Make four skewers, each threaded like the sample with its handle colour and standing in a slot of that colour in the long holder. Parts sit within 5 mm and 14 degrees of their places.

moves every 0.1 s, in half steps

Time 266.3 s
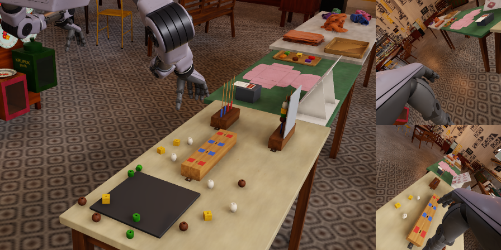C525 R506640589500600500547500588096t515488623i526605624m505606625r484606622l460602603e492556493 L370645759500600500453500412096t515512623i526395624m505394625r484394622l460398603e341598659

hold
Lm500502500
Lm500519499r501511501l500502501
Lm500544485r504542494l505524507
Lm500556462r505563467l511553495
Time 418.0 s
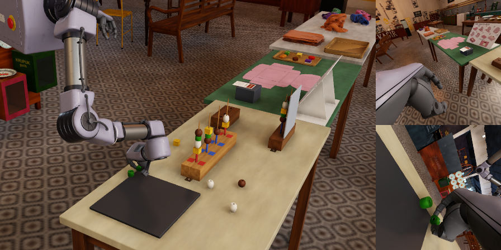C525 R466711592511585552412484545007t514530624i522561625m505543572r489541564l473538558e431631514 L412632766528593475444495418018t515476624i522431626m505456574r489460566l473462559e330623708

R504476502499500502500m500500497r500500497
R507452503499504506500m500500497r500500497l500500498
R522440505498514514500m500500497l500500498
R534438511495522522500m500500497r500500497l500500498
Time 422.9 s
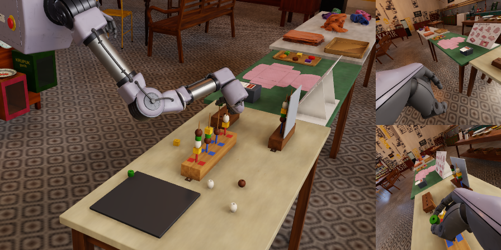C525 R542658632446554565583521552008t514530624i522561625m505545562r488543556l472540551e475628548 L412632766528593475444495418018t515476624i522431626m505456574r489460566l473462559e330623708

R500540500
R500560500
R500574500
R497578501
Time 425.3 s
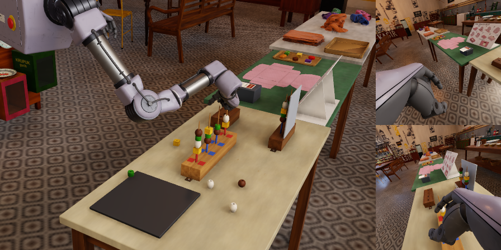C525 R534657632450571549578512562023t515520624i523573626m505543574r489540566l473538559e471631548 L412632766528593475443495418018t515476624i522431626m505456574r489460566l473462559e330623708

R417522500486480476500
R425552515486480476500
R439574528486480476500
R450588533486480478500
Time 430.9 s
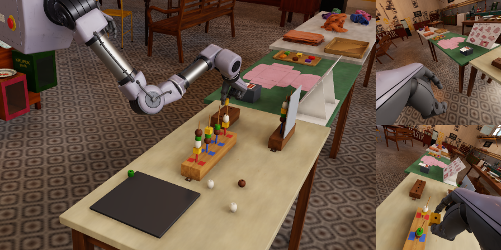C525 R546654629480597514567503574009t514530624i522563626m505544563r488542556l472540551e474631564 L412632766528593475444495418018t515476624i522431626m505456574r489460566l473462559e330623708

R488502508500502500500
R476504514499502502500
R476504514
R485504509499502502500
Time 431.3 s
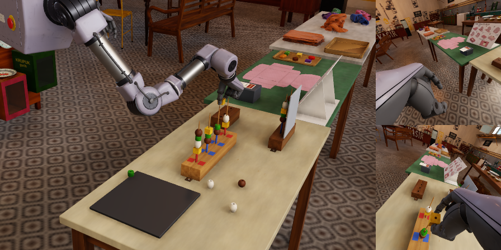C525 R542655632479597514568504573009t514530624i522563626m505544563r488542556l472540551e471633565 L412632766528593475444495418018t515476624i522431626m505456574r489460566l473462559e330623708

R494512504
R497524501
R500536500
R500550500
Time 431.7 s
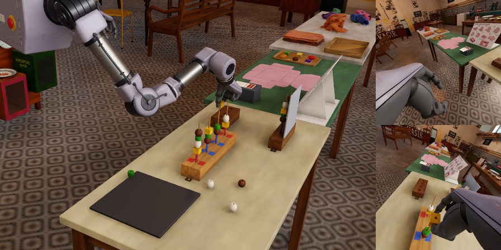C525 R541659632479597514569505572009t514530624i522563626m505544563r488542556l472540551e470634566 L412632766528593475444495418018t515476624i522431626m505456574r489460566l473462559e330623708

R500572500
R498586499
R498574499
R500548500t502506498i499494498m500501500
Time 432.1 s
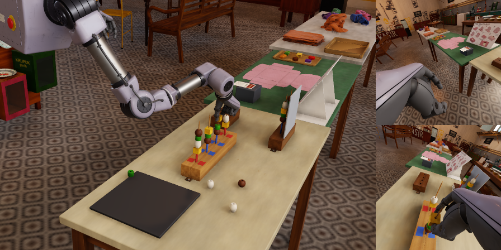C525 R541673632478597514569505573009t514530624i522563626m505544563r488542556l472540551e466636567 L412632766528593475444495418018t515476624i522431626m505456574r489460566l473462559e330623708

R502522501t501502499i500498499
R501510498t500499500i500501500m500499500
Rm500499500
R500500500t500499500i500501500
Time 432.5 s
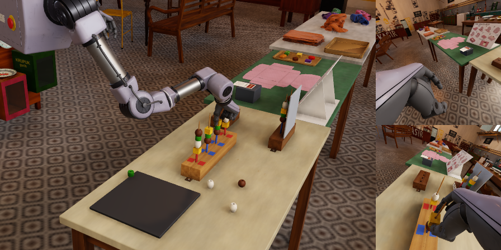C525 R541678632479597514569505572011t515528624i522565626m505544563r488542556l472540551e465637567 L412632766528593475444495418018t515476624i522431626m505456574r489460566l473462559e330623708

Rt500499500i500501500
Rt500497500i500503500
R500500500
Rm500500504r500499503l500499503
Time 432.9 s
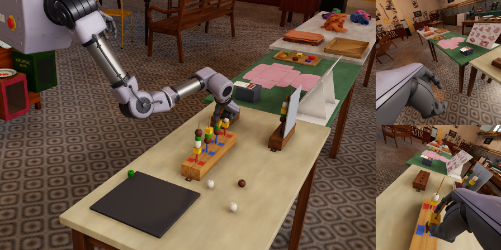C525 R541678632479597514569505572014t515526624i522567626m505544563r488542556l472540551e465637567 L412632766528593475444495418018t515476624i522431626m505456574r489460566l473462559e330623708

Rm500500506r500498506l501498505
Rm500500506r500497507l501498506
R500496500t500499500i500501500m500500506r500499506l500499505
R500474500t500495500i500504500m500500506r500500504
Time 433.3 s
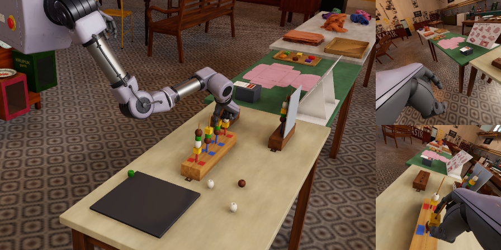C525 R541678632479597514569505572015t515525624i522568626m505543570r489540563l473538557e465637567 L412632766528593475444495418018t515476624i522431626m505456574r489460566l473462559e330623708

R498448499r500501503l500500502
R487426499500498500500i500503500r500500502
R468416499l500500501
R440438493
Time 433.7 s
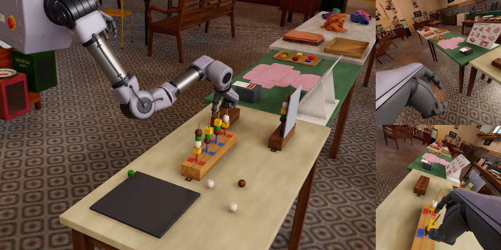C525 R538663632479597514568504573022t514521624i523572626m505543574r489540566l473538559e466636564 L412632766528593475443495418018t515476624i522431626m505456574r489460566l473462559e330623708

R415468484500498500500
R399500472501496503500
R398520463501496503500
R402532454499496502500
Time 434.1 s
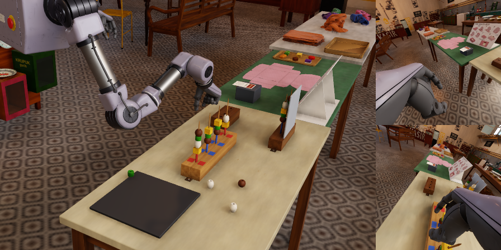C525 R519661627479597514567504574022t514520624i523572626m505543574r489540566l473538559e454641553 L412632766528593475443494418018t515476624i522431626m505456574r489460566l473462559e330623708

R407540449500496500500
R414548442502494501500
R421552436501494503500
R423554433499494502500
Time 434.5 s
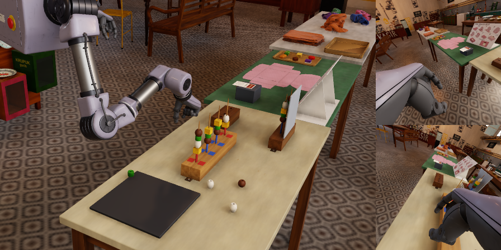C525 R503669617479597514565503576022t514520624i523572626m505543574r489540566l473538559e439641534 L412632766528593475443495418018t515476624i522431626m505456574r489460566l473462559e330623708

R426554434500494500500
R427556432500494500500
R431554430502494501500
R432556428502492501500
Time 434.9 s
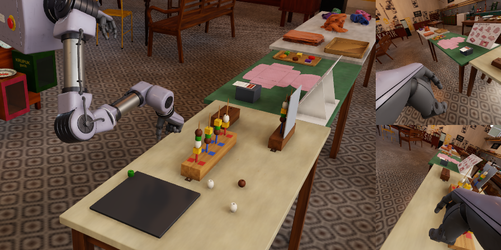C525 R486682601479597513561503579022t514520624i523572626m505543574r489540566l473538559e427633515 L412632766528593475443494418018t515476624i522431626m505456574r489460566l473462559e330623708

R432556428500492500500
R433556429500492500500
R435554429500492500500
R446546439500494500500
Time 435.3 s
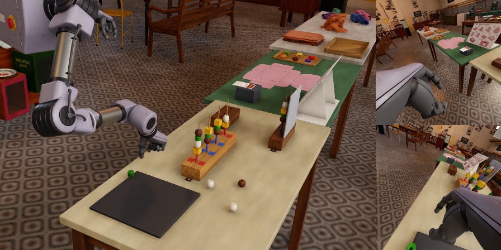C525 R471694586478597511556503582022t514520624i523572626m505543574r489540566l473538559e417621502 L412632766528593475443494418018t515476624i522431626m505456574r489460566l473462559e330623708

R458536453501496498500
R471526467500496500500
R481516478
R493508490
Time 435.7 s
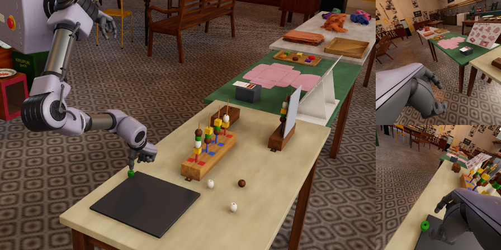C525 R464699578478597511554503584022t514520624i523572626m505543574r489540566l473538559e414616498 L412632766528593475444495418018t515476624i522431626m505456574r489460566l473462559e330623708

hold
hold
hold
R490522502
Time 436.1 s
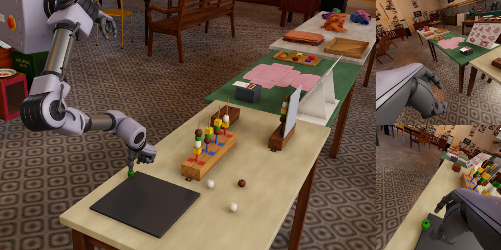C525 R464700578478597511554503584022t514520624i523572626m505543574r489540566l473538559e413616498 L412632766528593475444495418018t515476624i522431626m505456574r489460566l473462559e330623708

R480544504t501502500i500497500
R477546507t500506500i499494500
R487532505t500509500i499491500
R495516502t500510500i499494500
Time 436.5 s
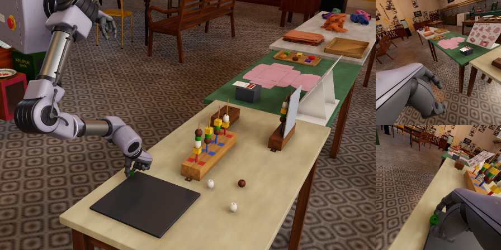C525 R461708579478597511554503584012t515527624i522565626m505543574r489540566l473538559e407622504 L412632766528593475444495418018t515476624i522431626m505456574r489460566l473462559e330623708

Rt500504500i499494500
Rt500504500
Rt501502499i500495498
Rt501506498i499492497m500500497r500500497l500500498
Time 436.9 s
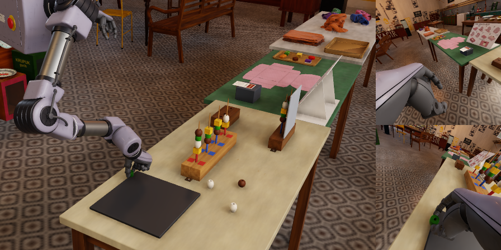C525 R460708579478597511554503584009t515529625i522563626m505543574r489540566l473538559e406622505 L412632766528593475444495418018t515476624i522431626m505456574r489460566l473462559e330623708

Rt501507498
R500498500t501509498i499492498m500500497r500500497l500500497
R502478501m500500497r500500497
R508456506m500500497r500500497l500500498
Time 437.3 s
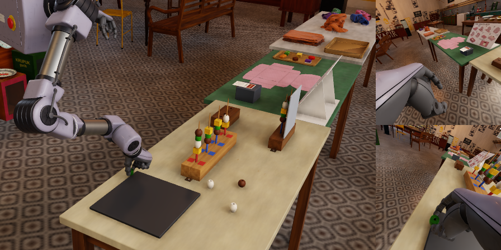C525 R460706579478597511554503584007t514530624i522562626m505544570r489540562l473538556e406622504 L412632766528593475444495418018t515476624i522431626m505456574r489460566l473462559e330623708

R525442522t501505499i499495499m500500497l500500498
R547438543t501504499m500500497r500501498
R562442556501500498500i500495499l500501499
R569446562m500501500r500501500
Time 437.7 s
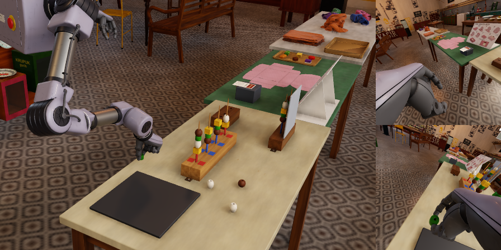C525 R471693588479597511554502584008t514529624i522562626m505544566r488541559l473538554e415622503 L412632766528593475444495418018t515476624i522431626m505456574r489460566l473462559e330623708

R570452564m500500501
R571454567
R573454568
R570456564501500498500
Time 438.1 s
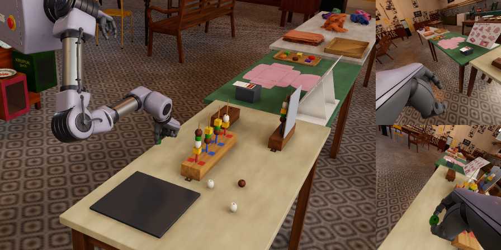C525 R486683602479597511554502584008t514529624i522562626m505544568r488541560l473539554e427632514 L412632766528593475444495418018t515476624i522431626m505456574r489460566l473462559e330623708

R570456564
R572454565
R572452565
R573452563
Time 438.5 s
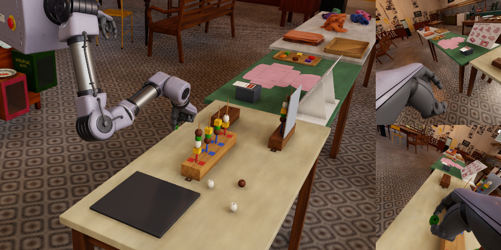C525 R501674615479597511554502584008t514529624i522562626m505544568r488541560l473539554e439640531 L412632766528593475444495418018t515476624i522431626m505456574r489460566l473462559e330623708

R573454561
R575454562
R578454557
R579456553
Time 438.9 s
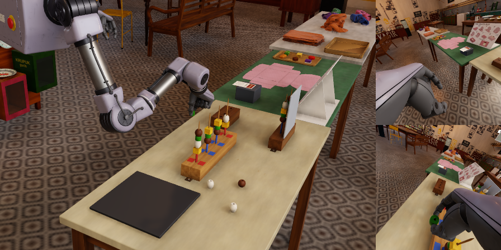C525 R517664627479597511554502584008t514529624i522562626m505544568r488541560l473539554e453641550 L412632766528593475444495418018t515476624i522431626m505456574r489460566l473462559e330623708

R585456551
R585460549t502505499
R589464546500500500500t502506499i499494498
R591468547i500493498m500500499r500500499l500500499
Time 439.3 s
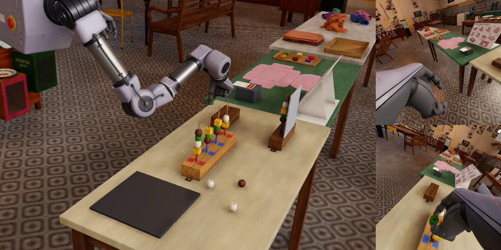C525 R535656637478597511554502584008t515529624i522562626m505544568r488541560l473539554e467635567 L412632766528593475444495418018t515476624i522431626m505456574r489460566l473462559e330623708

R591474547t501507498i499492497m500501498l500501499
R587482550t501509498i499492497r500501498l500501498
R574494544m500500497r500501498
R557502539m500500497r500501498l500501498
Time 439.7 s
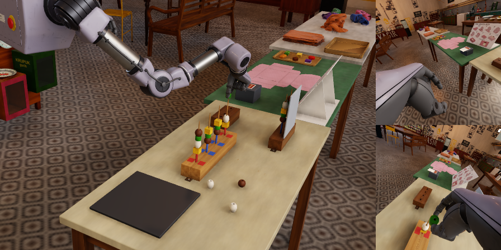C525 R552653647478597511554502584008t514530624i522561625m505544565r488542558l472540552e480623584 L412632766528593475444495418018t515476624i522431626m505456574r489460566l473462559e330623708

R536506527500500500500r500501498
R522508519
R511506509
Rt502506499i500494499
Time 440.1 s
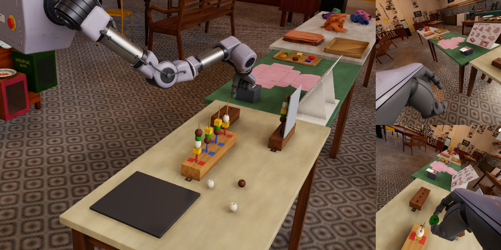C525 R557654651478597511554503584008t514530624i522561625m505544563r488543556l472540551e483617590 L412632766528593475444495418018t515476624i522431626m505456574r489460566l473462559e330623708

Rt502504499i500496499m500500502r500499502l500499501
Rm500500503r500499503l500499502
Rm500500504r500499503
Rr500499502l500499502
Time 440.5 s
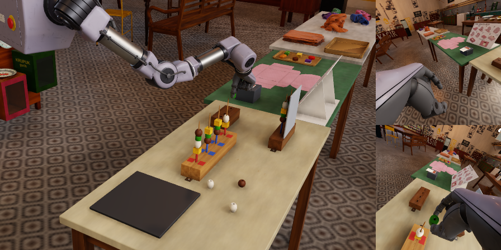C525 R557654651478597511554502584009t515529624i522562626m505544566r488542559l472539553e483617590 L412632766528593475444495418018t515476624i522431626m505456574r489460566l473462559e330623708

R494502504
R481504507
R476504509
R481504507
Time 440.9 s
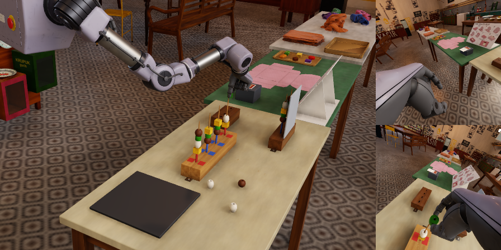C525 R553655652478597511554502584009t515529624i522562626m505544567r488541560l473539554e481620590 L412632766528593475444495418018t515476624i522431626m505456574r489460566l473462559e330623708

R492508503
R497516501
R500528500499500502500
R500538500
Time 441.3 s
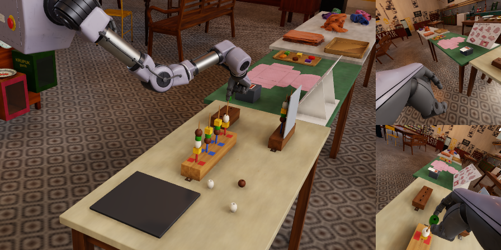C525 R552658652477597511554503584009t515529624i522562626m505544567r488541560l473539554e480621590 L412632766528593475444495418018t515476624i522431626m505456574r489460566l473462559e330623708

R500554500
R500572500
R500574500
R500550500
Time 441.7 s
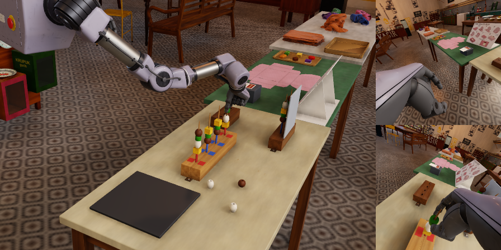C525 R552673652477597511554503584009t515529624i522562626m505544567r488541560l473539554e479621591 L412632766528593475444495418018t515476624i522431626m505456574r489460566l473462559e330623708

R500528500t500502499i500498499
R500516500t500501500i500499500
Rt500499500i500501500
hold
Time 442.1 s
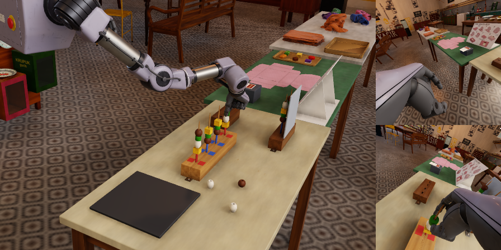C525 R552676652477597511554503584010t515528624i522563626m505544567r488541560l473539554e479621592 L412632766528593475444495418018t515476624i522431626m505456574r489460566l473462559e330623708

Rt500499500i500501500
Rt500499500i500501500
Rt500496500i500504500
Rt500497500
Rt500498500m500499503r500499503l500499503
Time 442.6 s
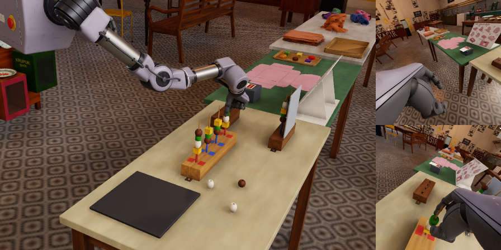C525 R552676652477597511554503584015t515525624i522566626m505544567r488541560l473539554e479621592 L412632766528593475444495418018t515476624i522431626m505456574r489460566l473462559e330623708

Rm500499505r500499505l500499504
R501490498t500498500i500503500m500500505r500499505l500499504
R502474496t500495500i500506500m500500504
R509468480t500494500r500500502l500500502
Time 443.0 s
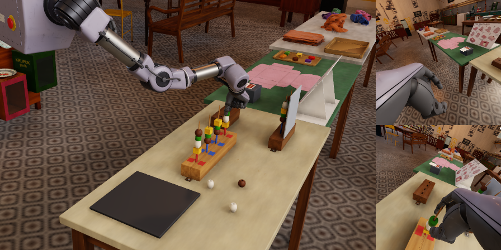C525 R552673652477597511554503584018t515523624i523570626m505544573r489540565l473537558e479621591 L412632766528593475444495418018t515476624i522431626m505456574r489460566l473462559e330623708

R520476456i500504500
R519494428
R507512411
R493528403
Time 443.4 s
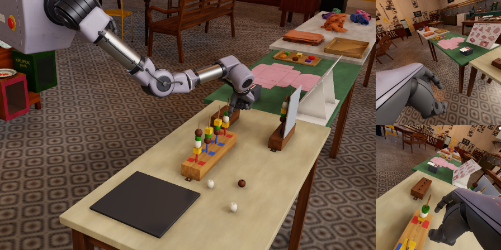C525 R555671639478597511554503584024t515519624i523574626m505543574r489540566l473537560e481623580 L412632766528593475443495418018t515476624i522431626m505456574r489460566l473462559e330623708

R484536403
R479538405
R475538405
R474540407
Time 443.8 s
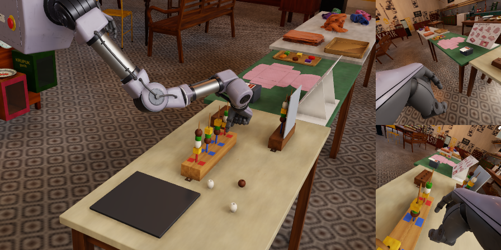C525 R552678621478597511554503584024t515519624i523574626m505543574r489540566l473537560e476629561 L412632766528593475443495418018t515476624i522431626m505456574r489460566l473462559e330623708

R476540408
R475540405500498500500
R474540407
R473540409
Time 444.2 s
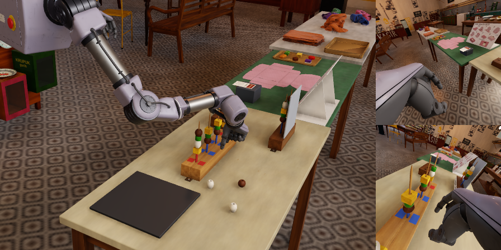C525 R546687600478597511553503585025t515519624i523574626m505543574r489540566l473537560e471629542 L412632766528593475443495418018t515476624i522431626m505456574r489460566l473462559e330623708

R474540407
R474540407
R474540407501498498500
R474538416
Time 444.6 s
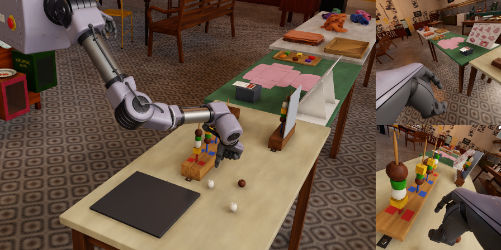C525 R541695583478597511553503585025t515519624i523574626m505543574r489540566l473537560e467624526 L412632766528593475443495418018t515476624i522431626m505456574r489460566l473462559e330623708

R481530430
R486524448
R491514467
R495508482
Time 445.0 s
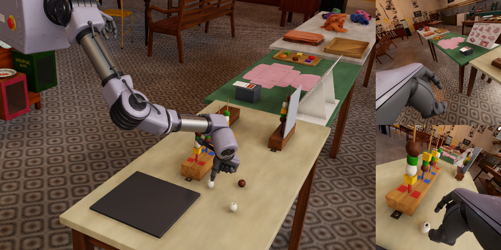C525 R537701569479597511552502585025t515519624i523574626m505543574r489540566l473537560e466621519 L412632766528593475444495418018t515476624i522431626m505456574r489460566l473462559e330623708

hold
hold
hold
R490524502
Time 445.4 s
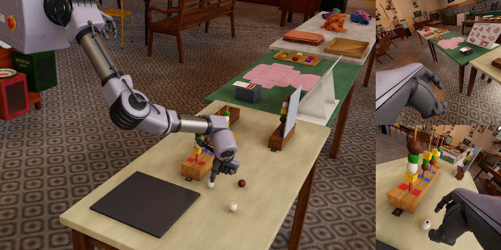C525 R537701568479597511552502585025t515519624i523574626m505543574r489540566l473537560e466620519 L412632766528593475444495418018t515476624i522431626m505456574r489460566l473462559e330623708

R482544505t501503500i500497500
R480548506t500506500i499494500
R487534505t500510500i499491500
R495516502500500500500t500507500
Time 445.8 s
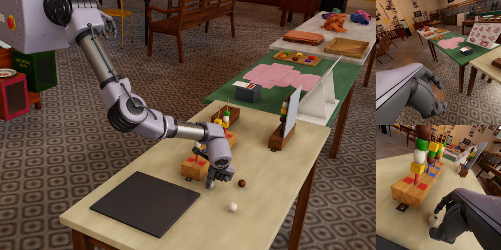C525 R533709569478597511552502585019t515523624i523570626m505543574r489540566l473537560e464625523 L412632766528593475444495418018t515476624i522431626m505456574r489460566l473462559e330623708

R498504499i499494500
Rt500503500
Rt500503499i499495498l500500499
Rt500507498i499492497m500500497r500500497l500500498
